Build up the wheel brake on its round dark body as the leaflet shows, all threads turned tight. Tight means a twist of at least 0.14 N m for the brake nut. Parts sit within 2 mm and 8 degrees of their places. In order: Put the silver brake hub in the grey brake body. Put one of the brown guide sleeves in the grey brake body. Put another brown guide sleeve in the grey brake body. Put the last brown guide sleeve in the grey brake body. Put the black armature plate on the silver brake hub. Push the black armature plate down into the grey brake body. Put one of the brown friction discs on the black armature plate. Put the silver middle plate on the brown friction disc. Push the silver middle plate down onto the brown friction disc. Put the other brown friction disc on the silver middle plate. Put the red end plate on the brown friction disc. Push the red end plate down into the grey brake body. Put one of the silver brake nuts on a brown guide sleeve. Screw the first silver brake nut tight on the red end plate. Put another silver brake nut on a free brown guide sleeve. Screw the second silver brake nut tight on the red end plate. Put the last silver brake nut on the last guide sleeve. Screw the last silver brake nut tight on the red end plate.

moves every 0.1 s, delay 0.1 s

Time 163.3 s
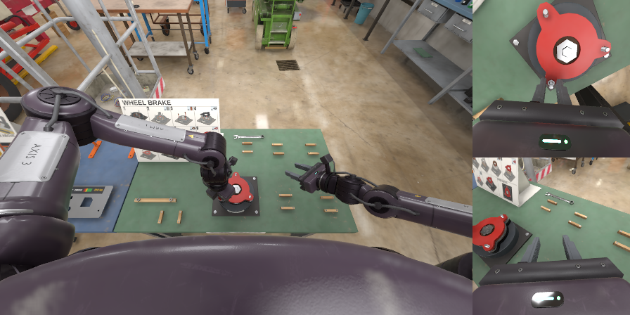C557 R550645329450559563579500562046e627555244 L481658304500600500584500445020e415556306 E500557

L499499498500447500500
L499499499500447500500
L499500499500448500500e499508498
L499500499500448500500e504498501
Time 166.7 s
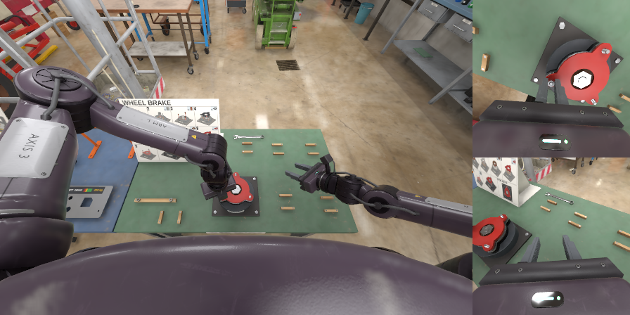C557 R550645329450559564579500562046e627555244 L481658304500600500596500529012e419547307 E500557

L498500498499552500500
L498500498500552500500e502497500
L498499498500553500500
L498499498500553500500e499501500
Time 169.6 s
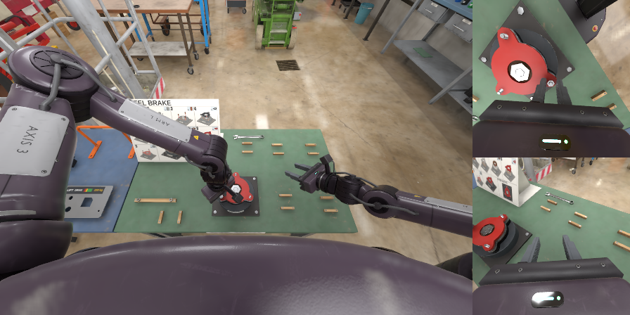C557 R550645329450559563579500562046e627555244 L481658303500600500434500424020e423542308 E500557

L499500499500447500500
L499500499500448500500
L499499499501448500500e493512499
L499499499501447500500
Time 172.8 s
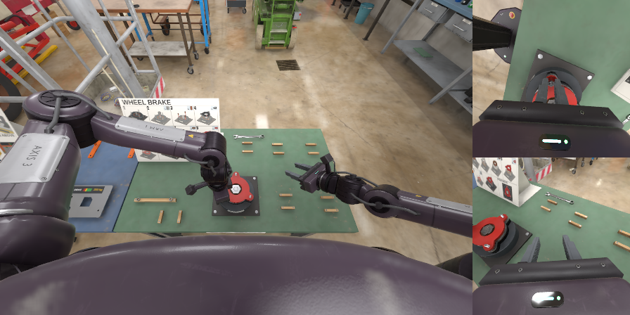C557 R550645329450559563579500562046e627555243 L481658304500600500478500598012e414557305 E500557

L499500498500552500500e508487503
L499500498500552500500
L499500498500553500500
L499500498500553500500e509486503
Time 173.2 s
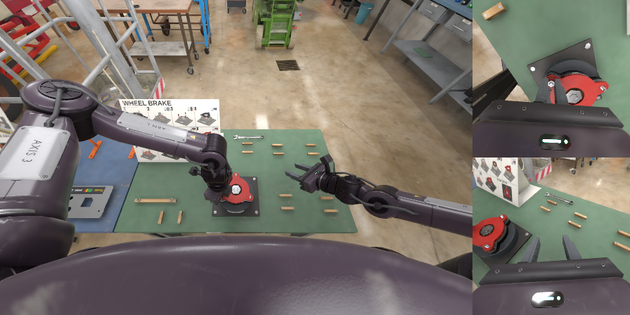C557 R551646329450559564579500562046e627555244 L481659304500600500563500578012e417552307 E500557

L499500498500552500500
L499500497500552500500
L499500497499553500500e511485502
L499500497499553500500
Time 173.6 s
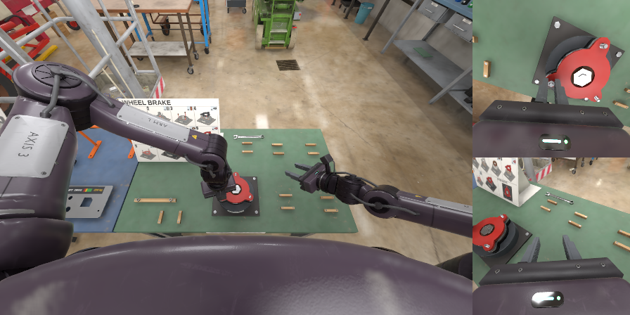C557 R550645328450559563579500562046e627555243 L481658304500600500600500509012e421544308 E500557

L499500497500552500500e506493501
L498500497500552500500e501497500
L498500497499553500500e500500500
L498500497499553500500e500500500
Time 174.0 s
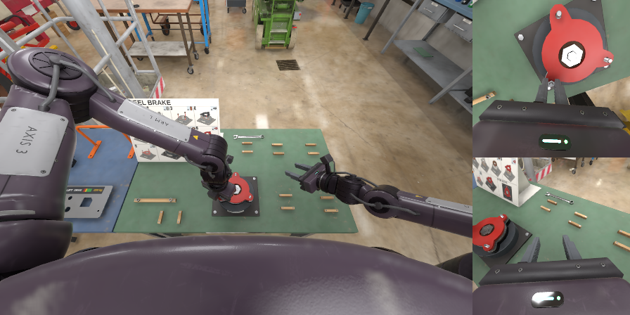C557 R550645328450559563578500562046e626555243 L481658304500600500576500435012e423542308 E500557

L498500497500553500500e499501500
L498500498500552500500e500500500
L498500498500552500500e501501500
L498500498500553501500e501501501
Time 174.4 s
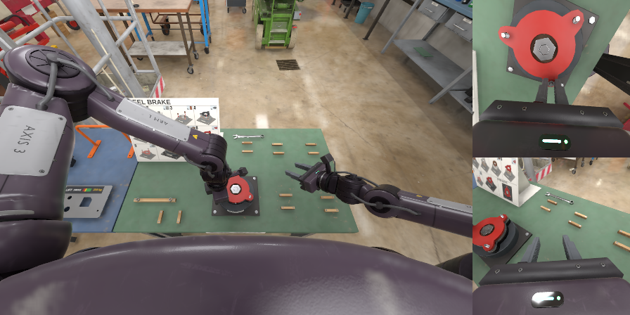C557 R550644328450559563579500562046e627555243 L481657303501600500516500401012e423541308 E500557

L497500498500552501500e500503501
L497500498500552500500e500500500
L498500498500553500500e500502500
L498500499500553501500e503500501
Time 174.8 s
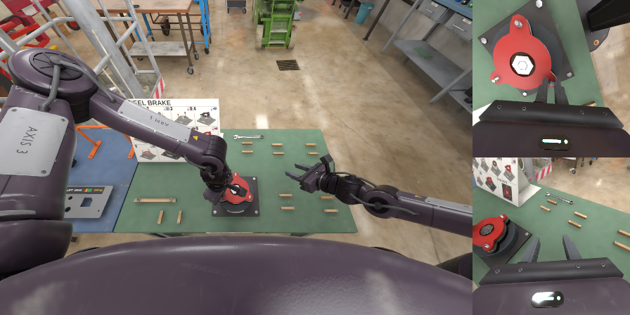C557 R550645328450559563579500562046e626555244 L481658303501600500440501420012e423542308 E500557

L498500499500549501510
L498500499500531500508
L498500499500513500500
hold
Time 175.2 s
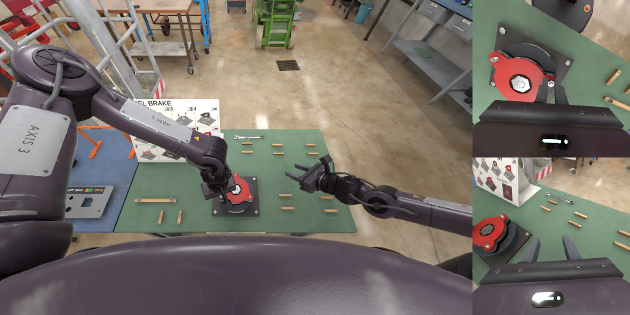C557 R550646329450559563579500562046e626555244 L481659303500600500405500468017e424541308 E500557

hold
hold
hold
hold
hold
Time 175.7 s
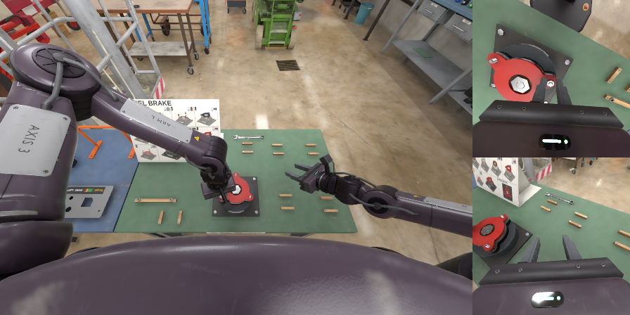C557 R550646329450559564579500562046e626555244 L481659303500600500405500468020e425541308 E500557

L499499499
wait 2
L499500499500478500500
L499500499500456500500
L499499499500448500500
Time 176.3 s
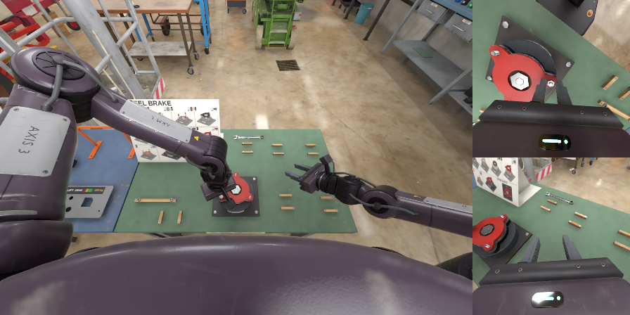C557 R550646329450559563579500562046e626555244 L481659303500600500421500439020e422544308 E500557

L499499499500447500500
L499500499500447500500
L499500499500448500500
L499500499500448500500
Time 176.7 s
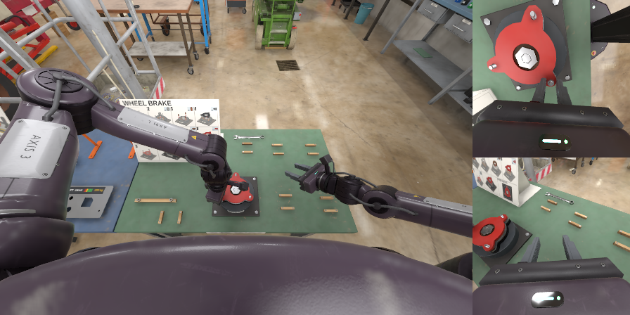C557 R550646329450559563579500562046e627555244 L481659303500600500479500402020e419549307 E500557

L499500499501447500500e496512498
L499499499501447500500
L499499499500448500500
L499500499500448500500
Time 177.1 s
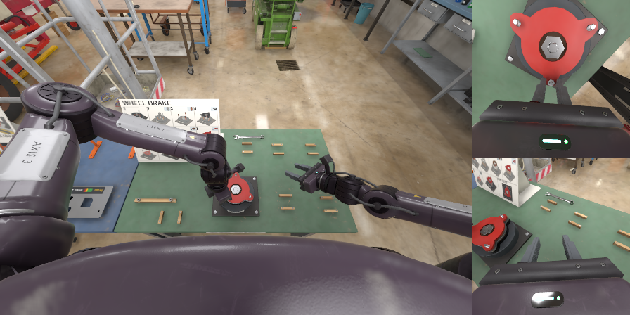C557 R550646329450559563579500562046e627555244 L481659303500600500556500417020e416554306 E500557

L499500499500448500500
L499499499500447500500e497510498
L499499499500447500500
L500499499500448500500
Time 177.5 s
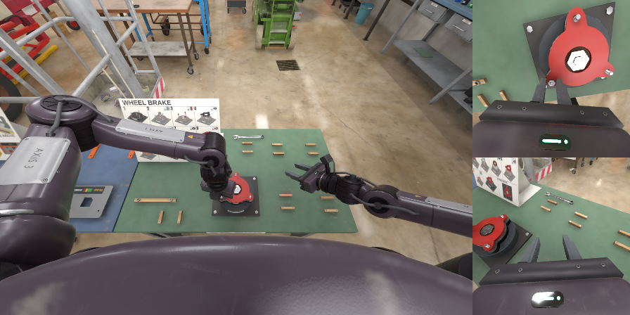C557 R550645328450559563578500562046e627555243 L481658304500600500600500493020e413560305 E500557

L500500498500448500500e501502500
L499500499500448500500e502497501
L499499499500448500500
L499500499500447500500e502501500
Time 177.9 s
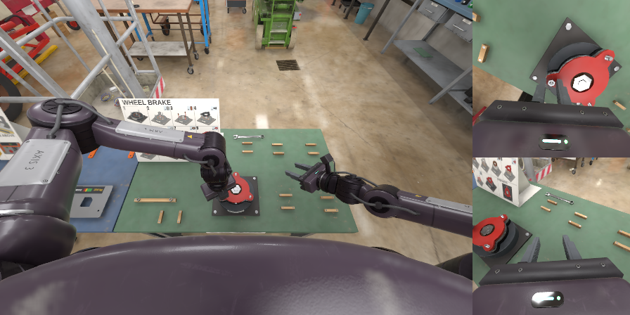C557 R550645329450559563579500562046e627555244 L481658304500600500581500558020e413561304 E500557

L499500499500447500500
L499499499500447500500e503497501
L499500499500447500500e503495502
L499499499500448500500
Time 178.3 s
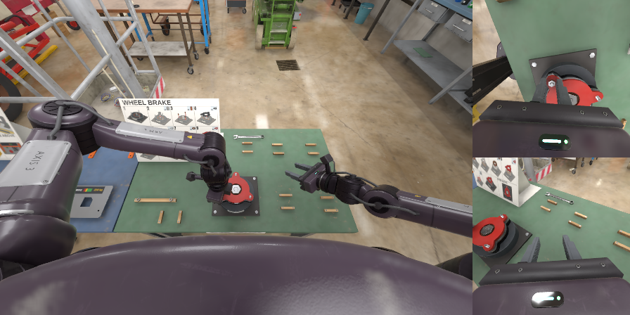C557 R550645329450559563579500562046e627555244 L481658304500600500514500599020e413562304 E500557

L499499498500448500500e501501500
L499499499500448500500e503498501
L499500500500451500480e501501500
L499500499500468500500
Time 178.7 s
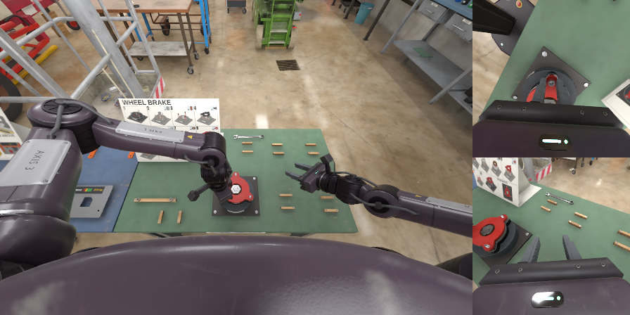C557 R550645329450559563579500562046e627555244 L481658303500600500440500580020e413561304 E500557

L499499499500487500500
hold
L499500499500499500500
hold
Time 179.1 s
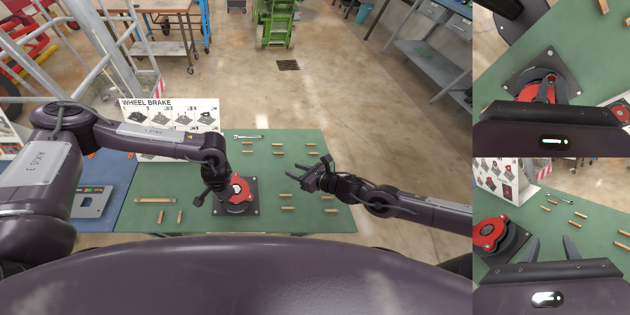C557 R550645329450559563579500562046e627555244 L481658304500600500425500566012e413562304 E500557

hold
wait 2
L499500499500523500500e503491503
L499500499500545500500
L499500499500552500500
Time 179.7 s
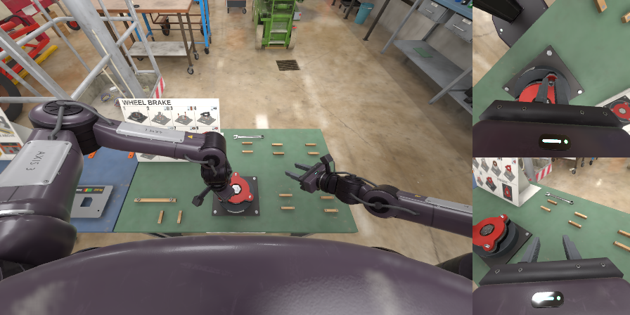C557 R550645329450559563579500562046e627555244 L481658304500600500435500576012e413561305 E500557

L499500499500552500500
L499500498500552500500e506486504
L499500498500552500500
L499500498500553500500
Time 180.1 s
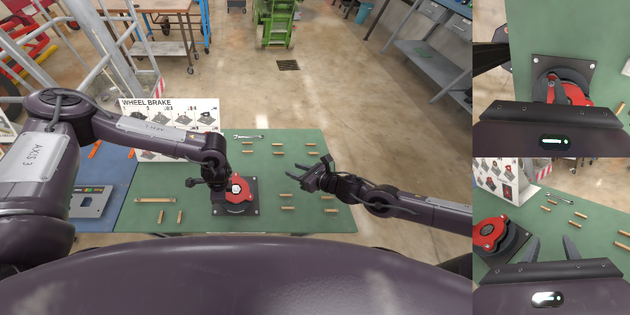C557 R550645329450559563579500562046e627555244 L481658304500600500508500600012e415555306 E500557

L499500498500553500500e507487503
L499500498500553500500
L499500498500552500500
L499500498500552500500e508485502
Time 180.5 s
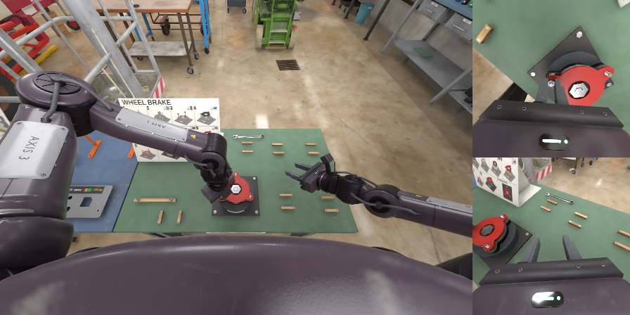C557 R550645329450559563579500562046e627555243 L481658304500600500577500563012e418549307 E500557

L499500498500553500500
L499500498500553500500
L498500498500553500500
L498500498500552500500e503495500
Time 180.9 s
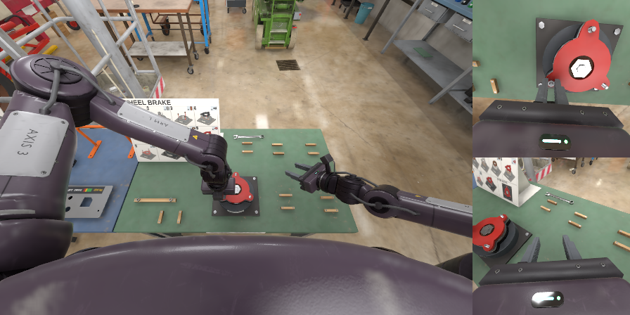C557 R550645329450559563579500562046e627555244 L481658304500600500599500489012e422543308 E500557

L498500498500552500500e500502500
L498500498500552500500e500502500
L498500498500553501500e502502501
L498500498500553501500e502502501
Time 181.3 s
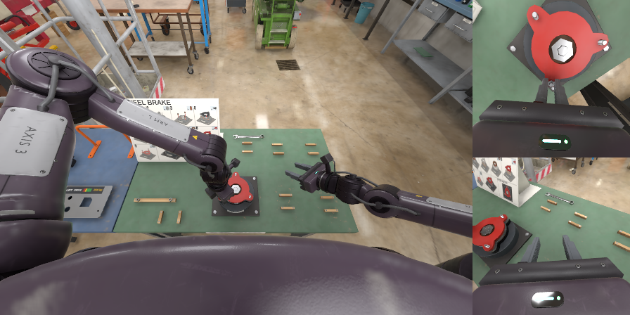C557 R550645328450559563579500562046e627555243 L481658303501600500561500421012e423542308 E500557

L498500498500552500500e500501500
L498500498500552500500e501500500
L498500498500552500500e499504500
L498500498500552501500
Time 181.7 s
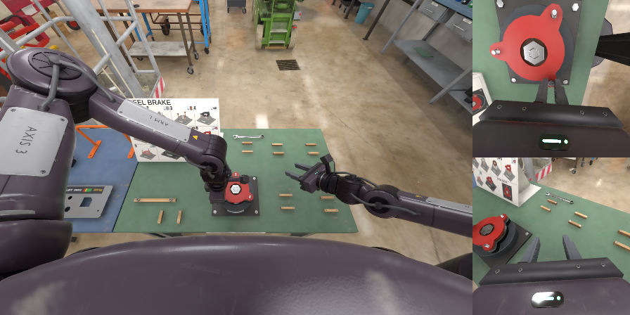C557 R550645328450559563579500562046e626555243 L481658303500600501476501403012e422542308 E500557

L498500498500553501500e499503500
L498500498500553500500
L498500499499549500510
L498500499500532501508
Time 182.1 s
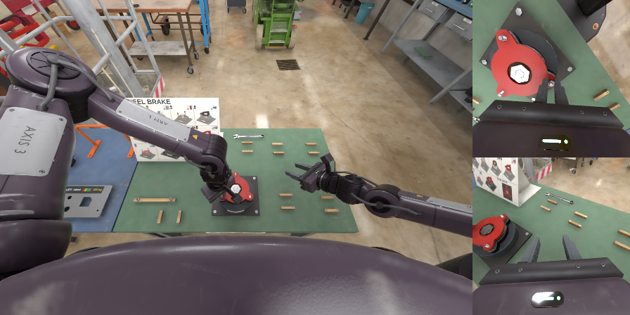C557 R550644329450559564579500562046e627555243 L481657303501600500414501449012e424540308 E500557

L498500499500513501500
L498500499500503500500
hold
L499499499
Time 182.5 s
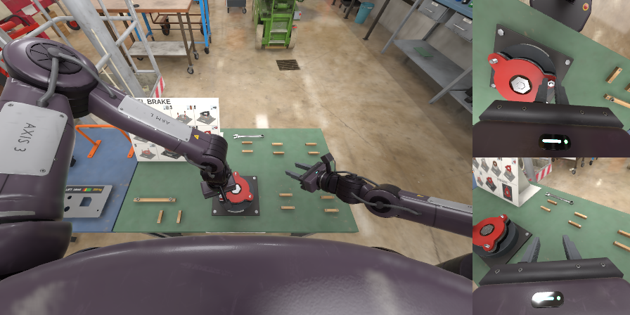C557 R550644329450559563579500562046e626555243 L481657303500600500405500468020e425539308 E500557

hold
hold
hold
hold
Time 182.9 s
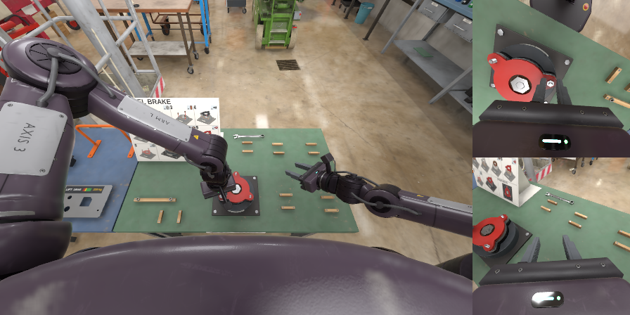C557 R550644329450559563579500562046e627555243 L481657303500600500405500468020e425539308 E500557

L499500499500478500500
L499500499500455500500
L499500499500448500500
L498499499500448500500
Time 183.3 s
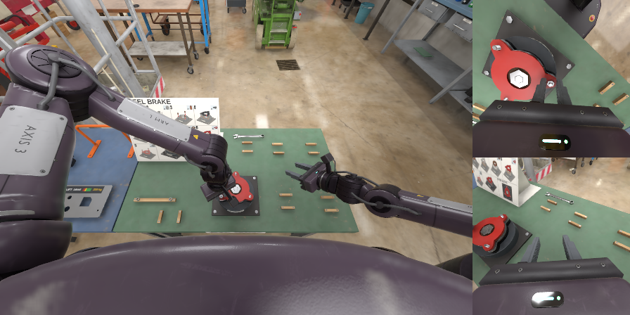C557 R550644329450559563579500562046e627555243 L481657303500600500428500431020e421544308 E500557

L499499499500448500500
L499500499500447500500
L500500499501447500500
L499500499501447500500
